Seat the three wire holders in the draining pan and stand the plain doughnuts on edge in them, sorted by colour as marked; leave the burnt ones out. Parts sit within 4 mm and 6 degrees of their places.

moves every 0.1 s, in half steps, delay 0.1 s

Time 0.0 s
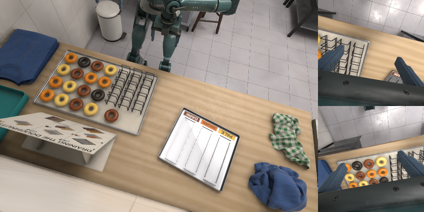C564 R450658462500600500597500476110e401616518 L522675423500600500597499476110e591632449

hold
B502502498
B506506493
B513511486
B519516478
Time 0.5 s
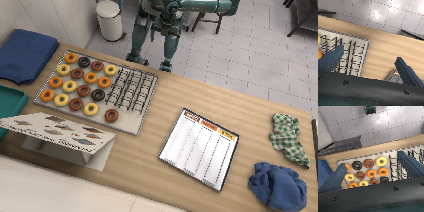C564 R450658461500600499596500473110e402616517 L521675420501600499596499474110e591632444

B525522472
B530526467
B534529463
B537531459
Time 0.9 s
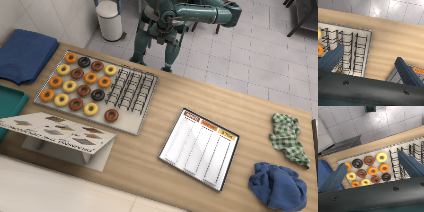C564 R450658452500600499593500464110e407616513 L516675405500600499593499464110e588632422

B539533456
B540534455
B540533457
B538532458
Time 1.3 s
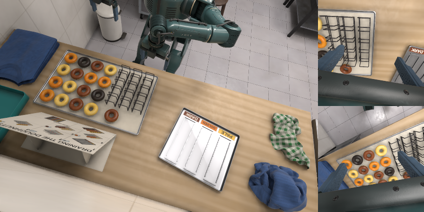C564 R448658441500600500588500452110e414616507 L507675385500600500588499452110e580632393

B536530460
B532527464
B528524469
B522520475
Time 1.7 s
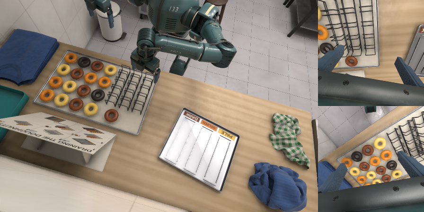C564 R445658432500600500582500442110e419616502 L497675369500600500582499442110e571632369

B517515481
B511509488
B505504494
hold
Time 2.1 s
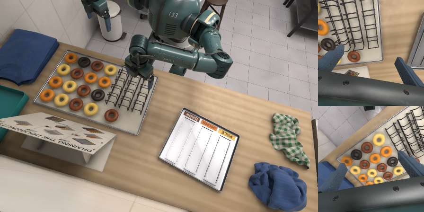C564 R443658429500600500579500439110e420616499 L493675364500600500579499439110e567632360

hold
hold
hold
L500508503500508500500
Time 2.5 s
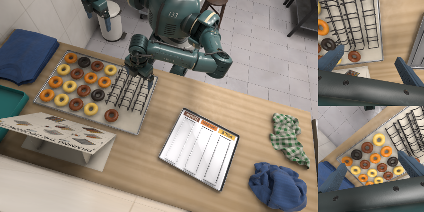C564 R443658429500600500579500439110e420616500 L493675364500600499579499439110e567632361

L504520508500520500494
L506538515500538500500
L507554519500556500487
L509568526500570500500
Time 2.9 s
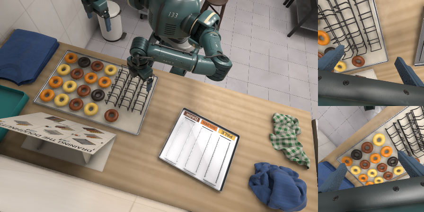C564 R443658429500600500579500439110e420616500 L494683368500600499559499419110e568637359

L511578530500580500481e507538488
L511586530502584501500e506538490
L511588530502582501493
L509584526500572500500
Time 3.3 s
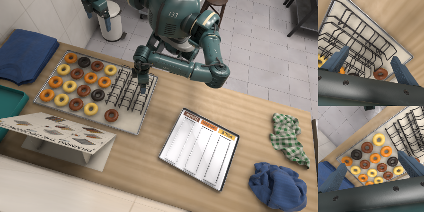C564 R443658429500600500579500439110e420615500 L496701374500600500501500400086e569646356

L509574521500556500500
L504554514500534500500
L501536506500514500500
L500518500500504500500
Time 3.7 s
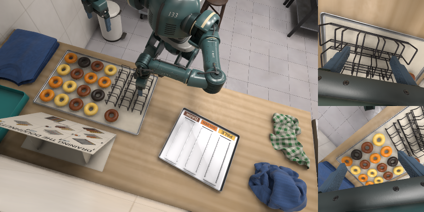C564 R443658429500600500579500439110e420616500 L497714377500600500472500404086e569653355

hold
L500500500
hold
L500502500
L500512503
L502524504
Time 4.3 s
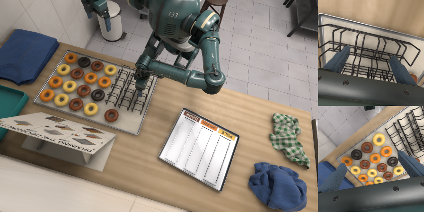C564 R443658429500600500579500439110e420616500 L497715377500600500472500404086e569654355

L502538504e498512499
L500548503e496518499
L499546502e496516499
L500532500500498500476e494512501
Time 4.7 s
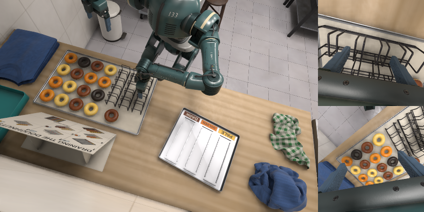C564 R443658429500600500579500439110e420616500 L498724378500600500472500404086e568657355

L500514500
L500506500
hold
hold
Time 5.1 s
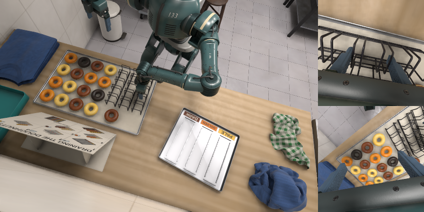C564 R443658429500600500579500439110e420616500 L497727378500600500473500404071e567658355

L500488500
L501470498
L505444494
L516428484500502500500
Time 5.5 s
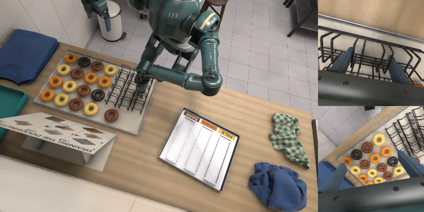C564 R443658429500600500579500439110e420616500 L498721377500600500473500404071e569655355

L543434461500504500500
L572450435500504500500
L592470418500504500500e608494512
L598486410500506500500e607504519
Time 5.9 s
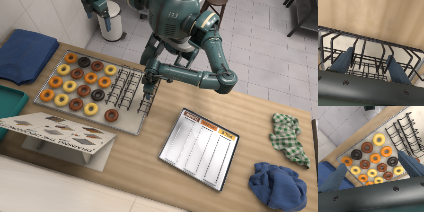C564 R443658429500600500579500439110e420616500 L512710365500600500470500405071e587652356

L601496407498506499500e602512525
L601502407498506499500e592516530
L601504407500506500500e580512533
L601504407500506500500
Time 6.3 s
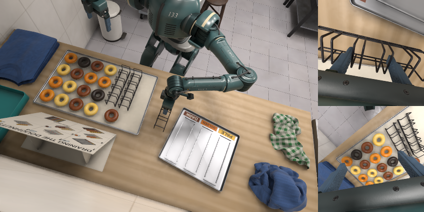C564 R443658429500600500579500439110e420616500 L535710344500600500465500406071e608655363

L602502406498506499500
L600504406498504499500
L600504406498504499500
L601504407498506499500
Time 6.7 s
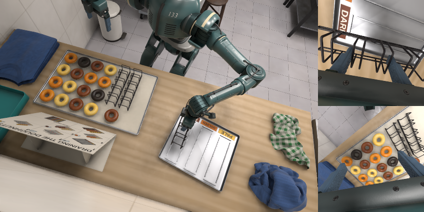C564 R443658429500600500579500439110e420616500 L558711324500600501461501408071e618658369

L600502406498506499500
L601504404498506499500e496496499
L601508404498506499500e485494490
L597512406497506500500e471498481
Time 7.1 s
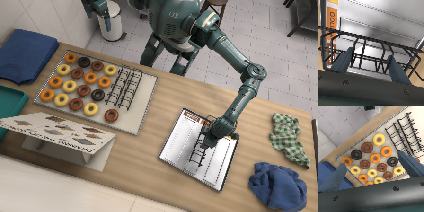C564 R443658429500600500579500439110e420616500 L581712303500600501457501410071e618658368

L586520418e462500476
L569526433498504499500
L543528455
L521526475
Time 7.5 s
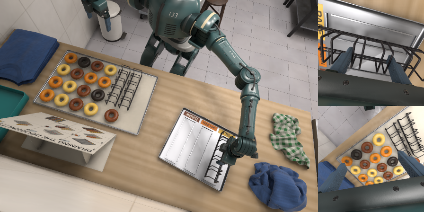C564 R443658429500600500579500439110e420616500 L597717290500600501454501411071e609659363

L505514488
hold
hold
hold
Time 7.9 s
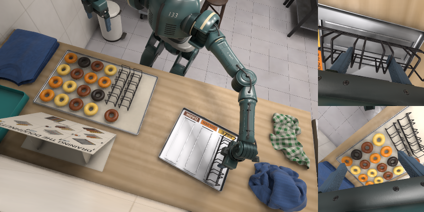C564 R443658429500600500579500439110e420616500 L598719288500600501454501411071e607660362

hold
hold
L499498502
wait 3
L506508505
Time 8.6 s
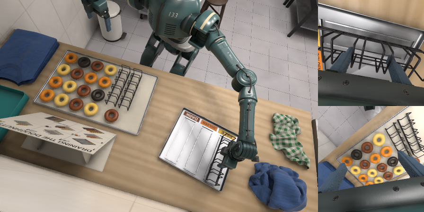C564 R443658429500600500579500439110e420616500 L597719288500600501454501411071e607660362

L511518512
L511526509
L505526504
L500524500500498497500
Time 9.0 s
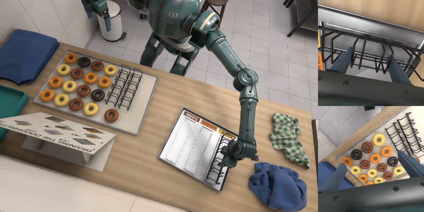C564 R443658429500600500579500439110e420616500 L599723290500600501454501411071e610661364

L499520502500500497515
L500512500500500500500
hold
L500500500
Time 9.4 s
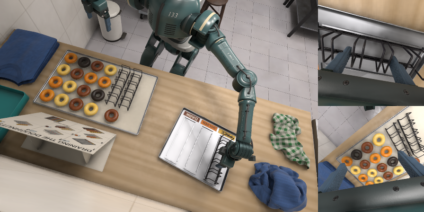C564 R443658429500600500579500439110e420616500 L599727290501600501455501411086e609662363

hold
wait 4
L502500501
hold
hold
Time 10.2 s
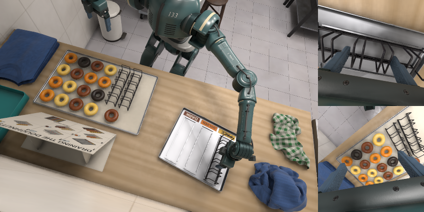C564 R443658429500600500579500439110e420616500 L599727290501600501455501411086e610662364

hold
L500488500
L500472500
L499450502
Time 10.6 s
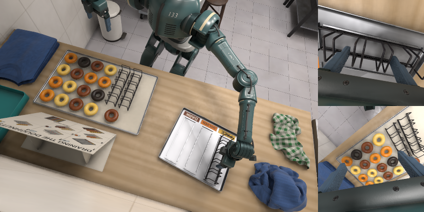C564 R443658429500600500579500439110e420616500 L599723290501600501455501411086e610661364

L492436506
L467440527
L440454546500498500500
L419468565500496500500
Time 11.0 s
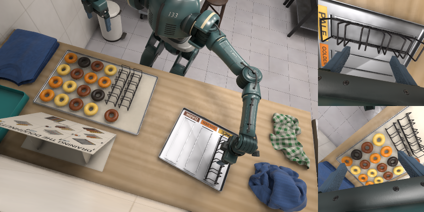C564 R443658429500600500579500439110e420616500 L592712296501600500455501411086e615658367

L403480578502496501500e526492519
L397490583502496501500
L394496583503494500500
L395500585503494500500
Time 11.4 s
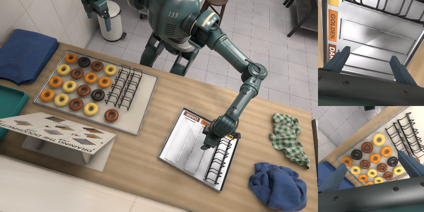C564 R443658429500600500579500439110e420616500 L570709313501600500458500409086e619657369

L395502585502496501500
L395502585502496501500
L394502583502496501500e458488475
L394502583502496501500e448482472
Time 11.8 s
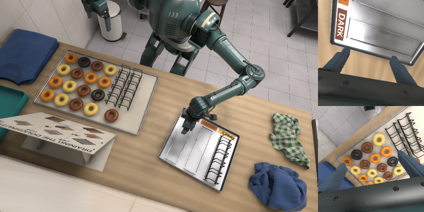C564 R443658429500600500579500439110e420616500 L547709331501600499461500408086e613656366

L394500583502496501500
L397502583502496501500
L395502585502496501500
L397500583502496501500e410482474
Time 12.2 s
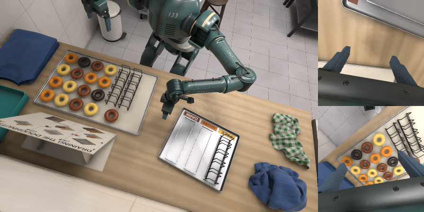C564 R443658429500600500579500439110e420616500 L524709349501600499465500406086e598653359

L395500582502496501500
L396500580502496501500
L398502581502496501500
L398506581502494501500e384492502
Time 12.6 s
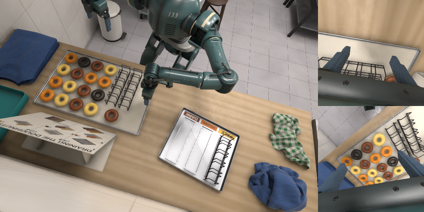C564 R443658429500600500579500439110e420616500 L501709367500600500468500405086e575651355

L400510578e387494510
L415514567500498500500e401498516
L434518551500498500500
L462522530
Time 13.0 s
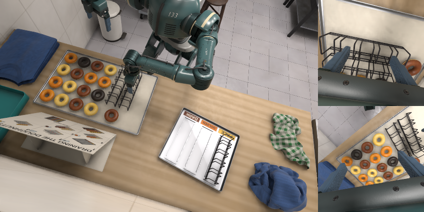C564 R443658429500600500579500439110e420616500 L482712382501600500470500405086e552650358

L484522513500498503500
L496514502
hold
hold
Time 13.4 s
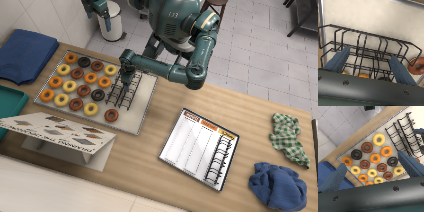C564 R443658429500600500579500439110e420616500 L479715383500600500471500404086e550652359

L500512500
L498526499
L498540499500498500500
L500550500
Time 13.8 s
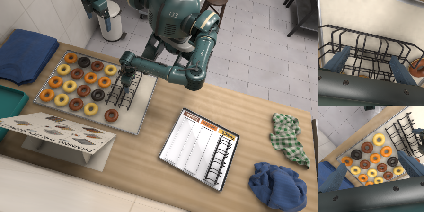C564 R443658429500600500579500439110e420616500 L479720383500600500472500404086e550655359

L500544500
L500530500499500502476
L501516498
L501506498
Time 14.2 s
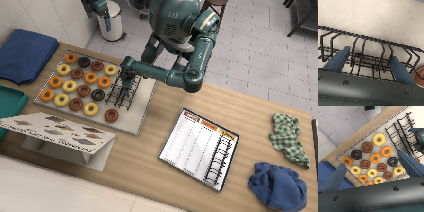C564 R443658429500600500579500439110e420616500 L479727383500600499472499404078e549659359

hold
hold
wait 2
L500488500
L500472500
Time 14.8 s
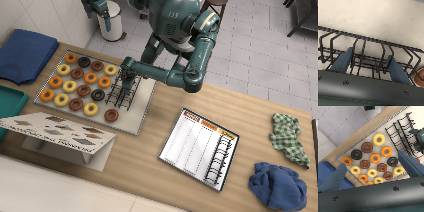C564 R443658429500600500579500439110e420616500 L480727383500600499472499404071e549658359

L503448497e504466501
L513432490
L538434467500502500500
L566448443500504500500
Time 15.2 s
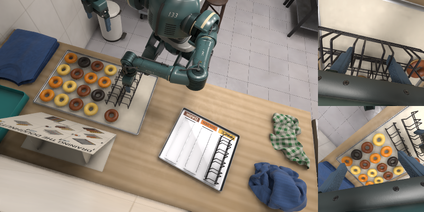C564 R443658429500600500579500439110e420616500 L485713378499600499471499404071e555651358

L584468427501506498500
L594482419501506498500e607498490
L599494416498506499500e611502499
L600500414498506499500e604506506
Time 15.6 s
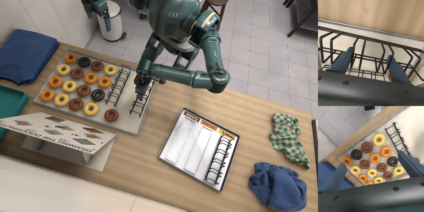C564 R443658429500600500579500439110e420616500 L504709362500600499467499406071e579651356

L599502416501506498500e596512513
L600502414500504500500e595512520
L600504414498504499500e583514522
L599502413498506499500e573512525
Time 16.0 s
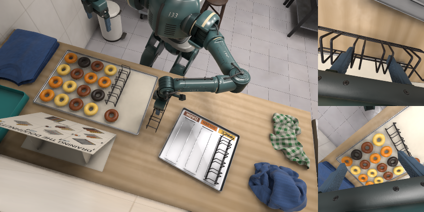C564 R443658429500600500579500439110e420616500 L526710344500600500463500407071e600654360

L597504415500506500500e560508524
L600504414500506500500
L599502416498506499500
L597504415498506499500
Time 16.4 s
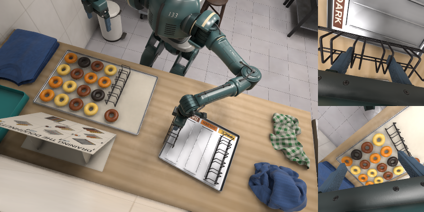C564 R443658429500600500579500439110e420616500 L549711325500600501459501409071e612656365

L597508415498506499500
L595514418498506499500
L582522427
L564528442498504499500
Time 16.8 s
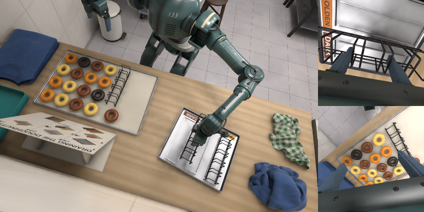C564 R443658429500600500579500439110e420616500 L569714308501600501455501411071e615658367

L539526462
L518522481e494498498
L505514494
hold
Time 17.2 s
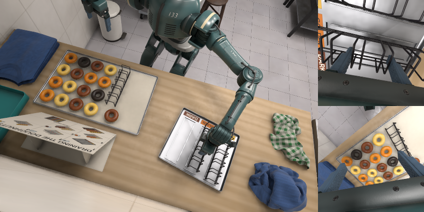C564 R443658429500600500579500439110e420616500 L576719302501600500454501411071e614659366

hold
hold
L497510500
L497522500502500501500
L498526499
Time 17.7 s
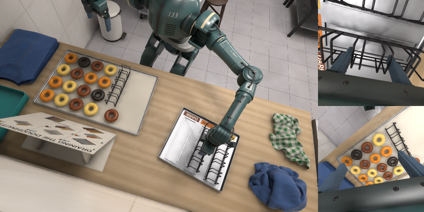C564 R443658429500600500579500439110e420616500 L575721302501600500454501411071e614659366

L498526499499500502500
L500524500
L500520500500500500515
hold
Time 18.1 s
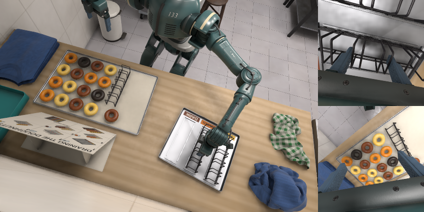C564 R443658429500600500579500439110e420616500 L575727302500600500454500411071e613661366

L498502499
hold
hold
hold
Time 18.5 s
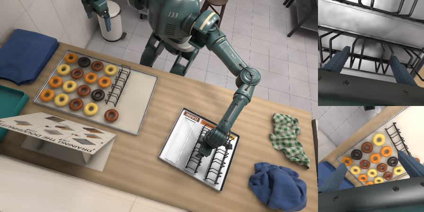C564 R443658429500600500579500439110e420616500 L575728302500600500454501411086e613661366

L500486500
L499470502
L497448503
L489434509
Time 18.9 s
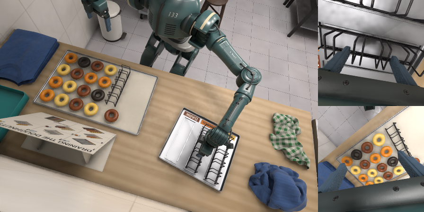C564 R443658429500600500579500439110e420616500 L575721302500600500454500411086e614660366

L462438530500498500500
L434450551500496500500
L412466567500496500500e491486495
L400482578500494500500e482484490
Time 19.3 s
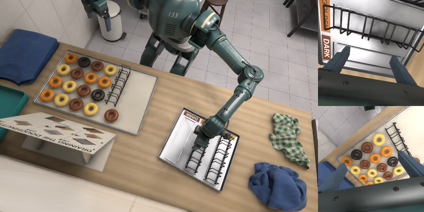C564 R443658429500600500579500439110e420616500 L558709315500600499456500410086e614657366

L393492585503494500500
L391496584503496500500
L393500585502496501500
L393502585502494501500e444486477
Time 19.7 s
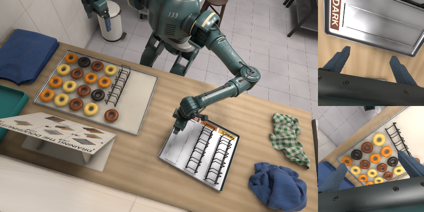C564 R443658429500600500579500439110e420616500 L535709333500600500460500408086e606655362

L393502585500494500500
L392500582500494500500
L392500582
L391500584502496501500e401486485
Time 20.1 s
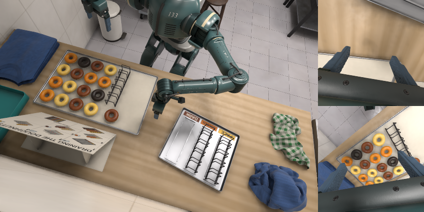C564 R443658429500600500579500439110e420616500 L513709349501600499463500407086e588652357

L394500583502494501500
L395500582502494501500
L392502582502494501500
L391502584500494500500e380490519
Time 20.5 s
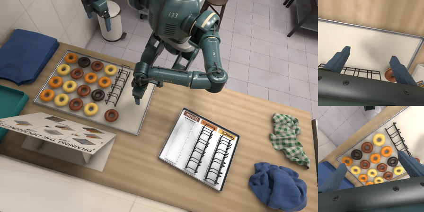C564 R443658429500600500579500439110e420616500 L489709367500600500467500405086e563650356

L395502582500496500500
L398506579502496501500
L408514569502496501500
L428520555499496502500
